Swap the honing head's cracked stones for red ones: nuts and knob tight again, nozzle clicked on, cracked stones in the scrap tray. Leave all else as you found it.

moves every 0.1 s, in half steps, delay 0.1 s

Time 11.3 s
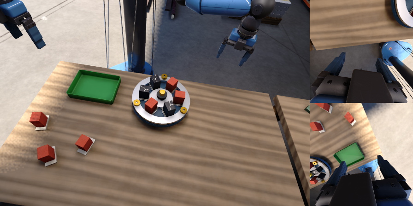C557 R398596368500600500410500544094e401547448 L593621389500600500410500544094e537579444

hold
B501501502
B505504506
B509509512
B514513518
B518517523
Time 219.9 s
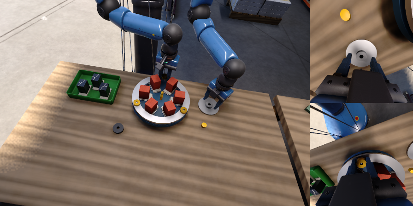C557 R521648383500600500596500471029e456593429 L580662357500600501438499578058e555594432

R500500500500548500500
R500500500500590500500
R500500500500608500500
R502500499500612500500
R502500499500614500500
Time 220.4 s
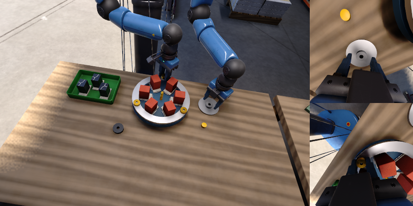C557 R521648383500600500557500418029e456593429 L580662357500600501438499578058e555594432

R502500499500614500500
R502500499500612500500
R502500499500612500500
R503500496500614500500
R503500496500614500500
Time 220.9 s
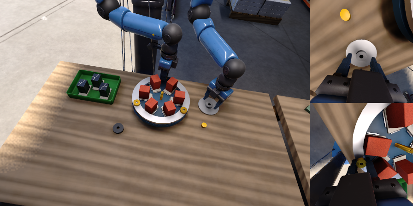C557 R521648383500600500456500410029e455593429 L580662357500600501438499578058e555594432

R503500496500614500500
R503500496500614500500
R502500495500612500500
R500500496498612501500
R500500496498614501500
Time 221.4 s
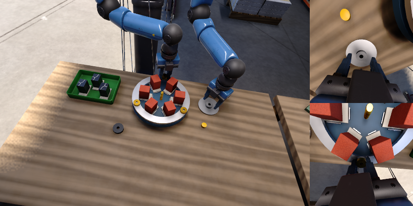C557 R521648384500600501400500496029e456593429 L580662357500600501438499578058e555594432

R500500496498614501500
R500500496498612501500
R500500496498614501500
R498500496498614501500
R498500496498614501500
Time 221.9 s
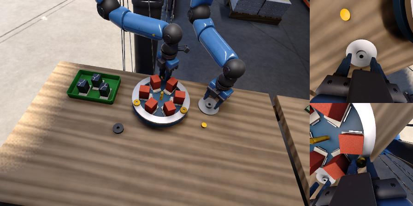C557 R521648384501600500449500586029e455593429 L580662357500600501438499578058e555594432

R498500496498614501500
R498500496500606500511
R496500497500566500500
hold
hold
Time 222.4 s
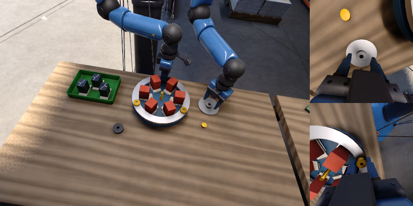C557 R521648383501600500529500596038e455593429 L580662357500600501438499578058e555594432

R500500500
hold
hold
hold
R500500500501454502500
R500500500499406503500
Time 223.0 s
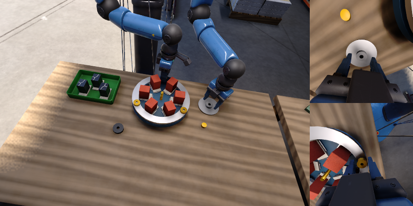C557 R521649383500600500529500596040e455593429 L580662357500600501438499578058e555594432

R500500500500388500500
R500500500500386500500
R500500500500386500500
R501500502500388500500
R500500500500388500500
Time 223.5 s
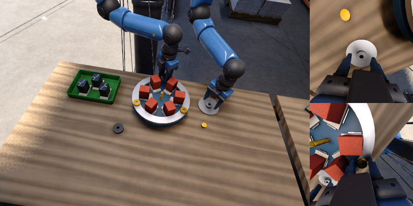C557 R521649383500600500436500577040e456593429 L580662357500600501438499578058e555594432

R500500500500386500500
R500500500500386500500
R498500501500388500500
R498498501500388500500
R500498500500386500500
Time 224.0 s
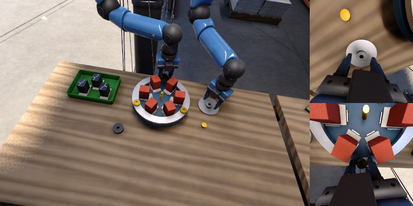C557 R521649383500600500402500481040e455593429 L580662357500600501438499578058e555594432

R500500500500386500500
R500500500500386500500
R500500500500388500500
R500500500498388501500
R500500500498386501500
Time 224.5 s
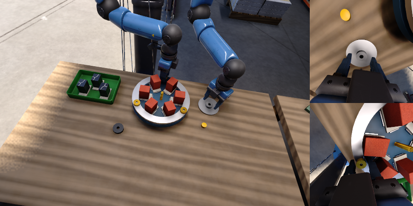C557 R521649383501600500470501405040e455593429 L580662357500600501438499578058e555594432

R501500502500386500500
R500498500500388500500
R500498500500388500500
R500500500500386500500
R500500500500394500478
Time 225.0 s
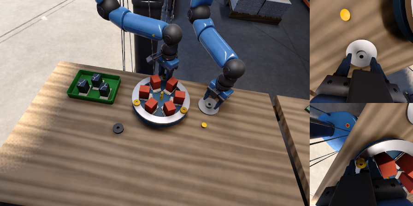C557 R521649383500600500569500428040e456593429 L580662357500600501438499578058e555594432

R500500500500436500500
R500500500500478500500
hold
hold
hold
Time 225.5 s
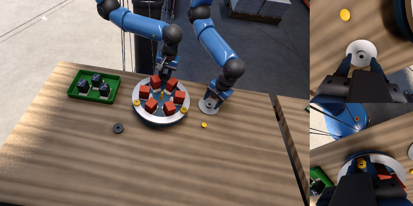C557 R521649383500600501596500471029e456593428 L580662357500600501438499578058e555594432

R500498500500508500500
R500498500500548500500
R500498500500590500500
R500498500500610500500
R502498499498612501500
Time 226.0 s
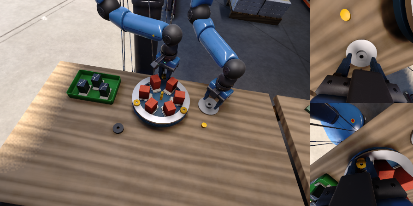C557 R521649383500600501580500440028e456593429 L580662357500600501438499578058e555594432

R502498499498612501500
R502498499500614500500
R502498499500614500500
R502498499500612500500
R502498499499612498500
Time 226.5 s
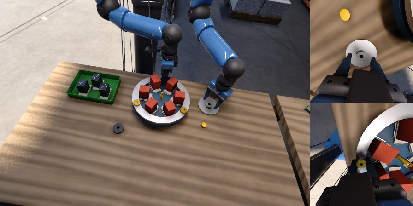C557 R521649383500600500486500401028e455593429 L580662357500600501438499578058e555594432

R501498497499614498500
R501498497500614500500
R501498497500614500500
R501498497500614500500
R501500497500614500500
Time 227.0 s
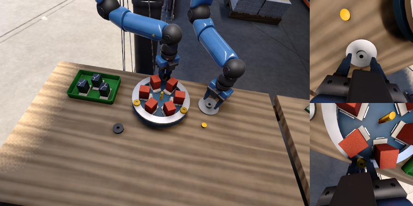C557 R521649384500600500406500465028e455593429 L580662357500600501438499578058e555594432

R501500497498612501500
R500500496498612501500
R500500496500614500500
R500500496500614500500
R498500496498614501500
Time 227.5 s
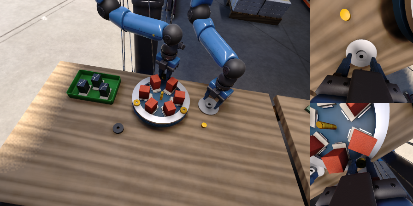C557 R521649384500600500424500565028e456593429 L580662357500600501438499578058e555594432

R498500496498614501500
R499500498500612500500
R499500498500604500511
R499500498500566500500
R499498498500524500500
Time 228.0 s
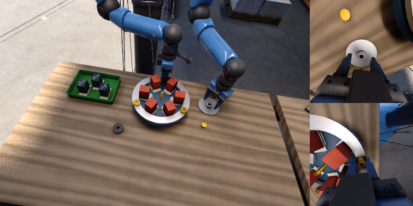C557 R521649383500600500519500598028e456593429 L580662357500600501438499578058e555594432

hold
hold
hold
hold
hold
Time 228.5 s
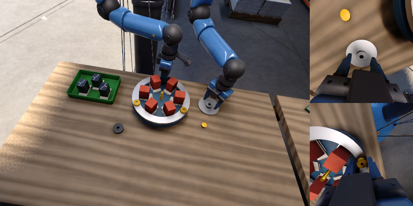C557 R521649383500600500529500596039e456593429 L580662357500600501438499578058e555594432

hold
R498500501500452500500
R498502501500402500500
R498500501500386500500
R500500500500386500500
R500500500500384500500
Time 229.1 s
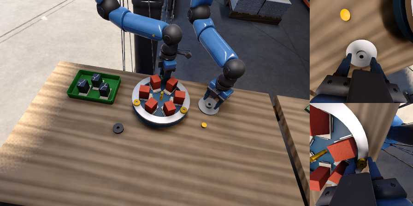C557 R521649383500600500462500593039e455593429 L580662357500600501438499578058e555594432

R500500500500384500500
R500500500500386500500
R500500500500386500500
R500498500500384500500
R500498500500384500500
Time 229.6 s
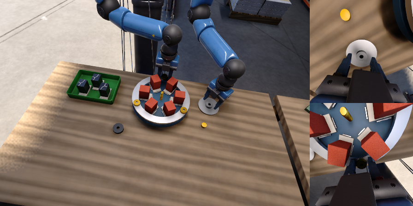C557 R521649383500600500400500509039e455593429 L580662357500600501438499578058e555594432

R500500500500386500500
R500500500500384500500
R500500500500384500500
R500500500500386500500
R500500500500386500500
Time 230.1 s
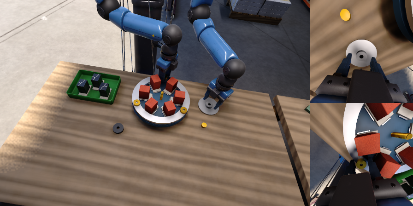C557 R521649383500600500446500416039e455593429 L580662357500600501438499578058e555594432

R498498501500384500500
R499498503500384500500
R501500502500384500500
R500500500500386500500
R500500500499386498500
